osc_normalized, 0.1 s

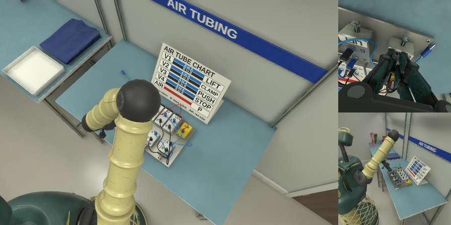R 580 -177 81, 41 -31 -86, 60 80 0, 12. Base. Camera 90 -446 1191, 43 0 -90, -1 -100 0

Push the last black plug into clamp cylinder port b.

[0.000, 0.000, 0.000, 0.000, 0.000, 0.000, 1.00, 0.000, 0.000, 0.000]
